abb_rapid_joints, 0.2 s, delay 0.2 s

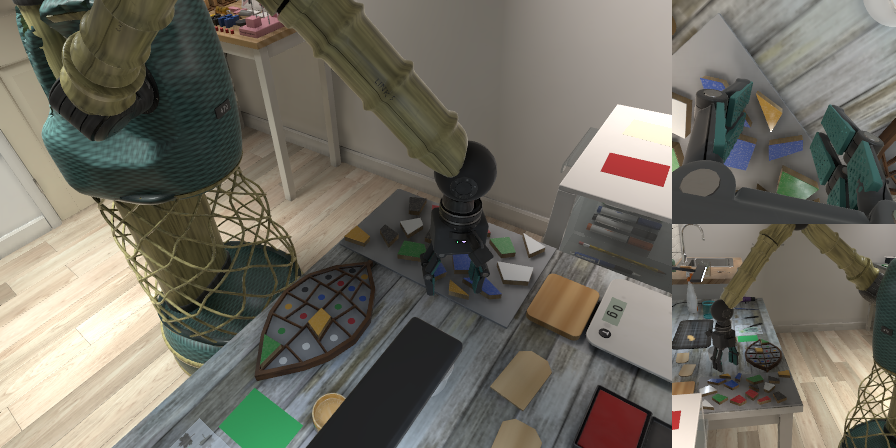R joints 132 9 4 92 -14 -41 77, 813 -266 63, 0 0 -100, -94 -35 0, 69. Torso joints 531. Camera 868 -811 668, -34 68 -65, 93 36 -10
MoveAbsJ [132.0,8.9,4.3,92.4,-14.1,-40.8,76.7], vmax, fine, tool0;
g_MoveTo 68.7;
Set_torso [530.8];

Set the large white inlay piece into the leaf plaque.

MoveAbsJ [124.6,4.4,8.6,77.5,-12.6,-48.0,79.3], vmax, fine, tool0;
Set_torso [532.3];
